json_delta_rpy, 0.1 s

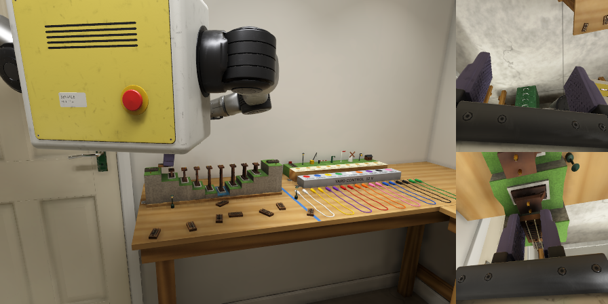R 463 109 159, -5 13 -99, -93 -38 0, 23. L 302 410 602, 0 0 -100, 0 -100 0, 94. Base. Camera -502 -285 444, 96 16 -24, 16 -99 0

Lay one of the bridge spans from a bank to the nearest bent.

{"right": {"position": {"x": -0.1, "y": -0.6, "z": -1.3}, "grip": 0.00}}
